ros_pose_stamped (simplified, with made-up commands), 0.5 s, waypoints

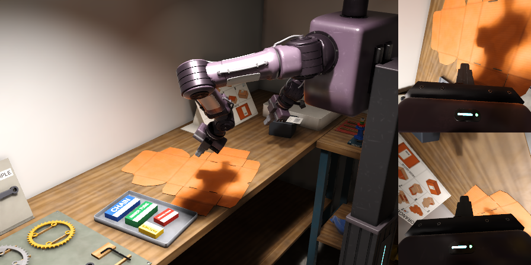R 481 -205 1005, 58 0 -82, -74 42 -52, 0. L 478 216 1005, 57 0 -82, -74 -43 -52, 0. Base. Camera -600 1311 1770, 64 -65 -41, -71 -70 1
right_pose: {position: {x: 0.4813, y: -0.2046, z: 1.0053}, orientation: {x: -0.514, y: 0.803, z: -0.161, w: 0.255}}
right_gripper: {position: 0.0000}
left_pose: {position: {x: 0.4783, y: 0.2155, z: 1.0045}, orientation: {x: -0.805, y: 0.511, z: -0.255, w: 0.160}}
left_gripper: {position: 0.0000}
base: {forward: 0.0000, left: 0.0000, turn_left: 0.000}

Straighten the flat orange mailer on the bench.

right_pose: {position: {x: 0.4837, y: -0.2071, z: 1.0036}, orientation: {x: -0.514, y: 0.803, z: -0.159, w: 0.254}}
right_gripper: {position: 0.0004}
left_pose: {position: {x: 0.4806, y: 0.2128, z: 1.0041}, orientation: {x: -0.806, y: 0.512, z: -0.252, w: 0.160}}
base: {forward: 0.0014, left: -0.0008, turn_left: -0.001}
